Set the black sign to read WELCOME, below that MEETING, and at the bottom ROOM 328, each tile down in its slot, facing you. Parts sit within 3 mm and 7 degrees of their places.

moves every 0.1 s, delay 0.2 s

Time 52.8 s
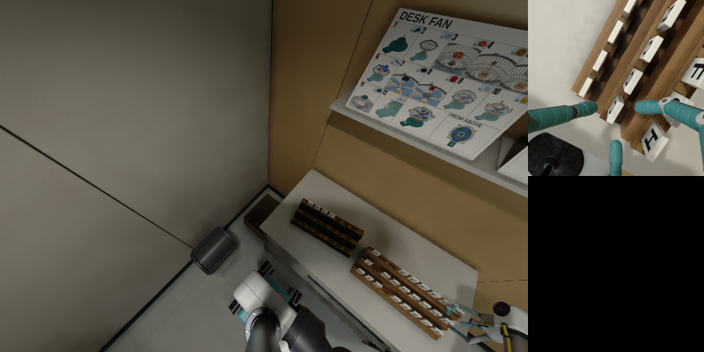C556 R704746227500600500567500574049t500469700i527515700m473515699e628663174

R498521502t500512500i489494500m510494500
R499519501t500512500i489494500m510494500
R498514500t500513500i489494500m510494500
R498507500t500506500i495497500m510495500
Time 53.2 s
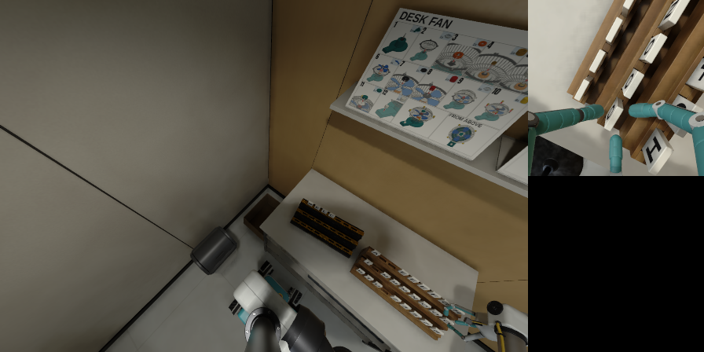C556 R704752228500600500567500574030t500479700i518511700m481511699e628665175

R498503500t500506500i495497500m504498500
Rt500501500i499499500m504497500
Rt500512496i486491495m512492495
Rt500522490i474484487m525485487
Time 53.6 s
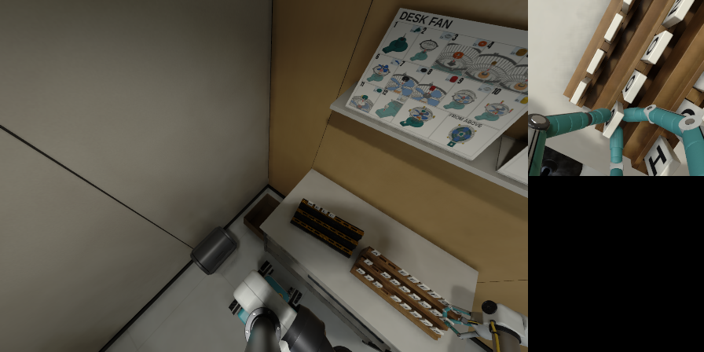C556 R704755228500600500567500574013t500488700i511507700m489507700e628666176

Rt500527488i471481484m528482484
R498496500t500521491i482485490m518485490
R498488500i483484490m516484491
R498478500t500521491i483483489m517483490e502493501
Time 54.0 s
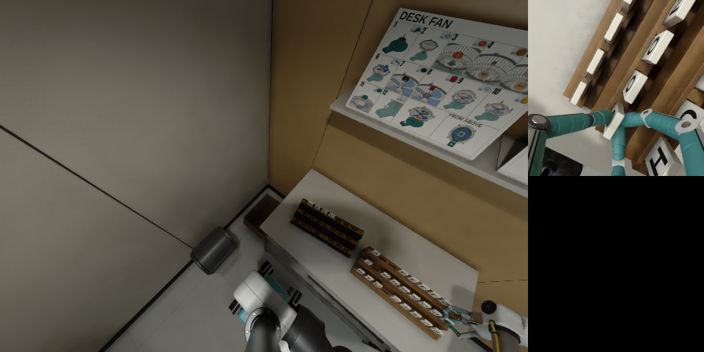C556 R704755228500600500567500574004t500490699i504506698m496506697e628666176

R497463502e501489499
R494452506t500522491i478484488m521485489e501486498
R485449516500499500500t500524490i477483487m523484487
R476453526t500525489i475483485m524483486
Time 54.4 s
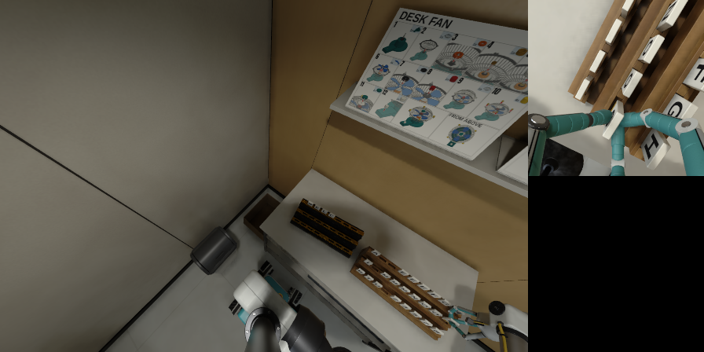C556 R704747228500600500567500574004t500489699i504506698m495506697e628664175

R465462539500498500500i476482486
R458471548
R453481554500498500500t500525489i475481485m526481485
R452488556500498501500t500526489i474480484
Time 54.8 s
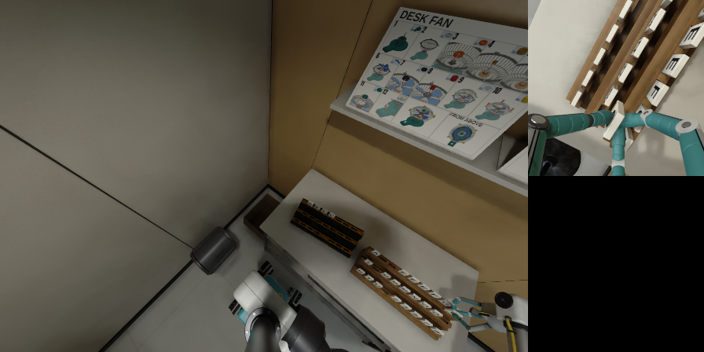C556 R693730241501600501566499575003t500490698i504506698m496506697e628659174

R451493556500498501500m526481484
R451496557500498501500
R450498557e508502527
R451498557500498500500
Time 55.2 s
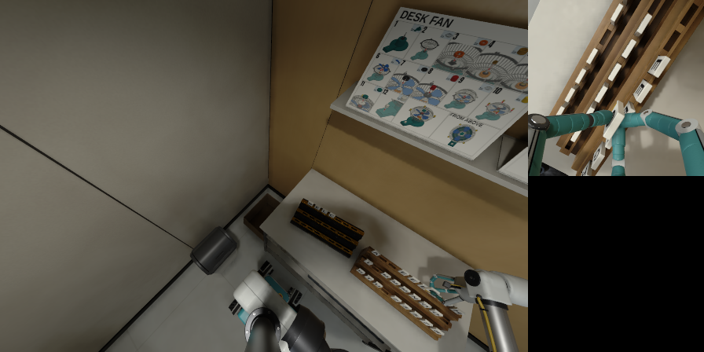C556 R677727261500600500564500577003t500490698i504506697m496506697e631660181

R451498556500498500500
R451498556
R451498557501498501500
R451498557501498501500
